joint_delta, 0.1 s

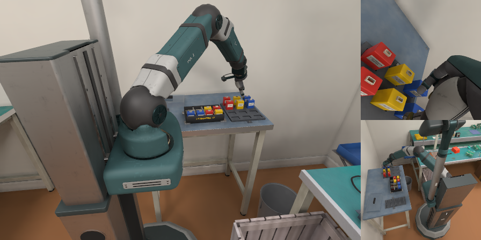R joints -48 52 73 16 -33, 543 532 91, 31 -14 -94, 28 96 -5, 23, tips 15 21 124, 15 73 125, 6 43 74. Torso joints 616. Base. Camera 121 -423 497, 6 87 -49, 100 -8 -3

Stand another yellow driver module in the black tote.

R497505508487502501t499500500i500500500m500500500 B500500500
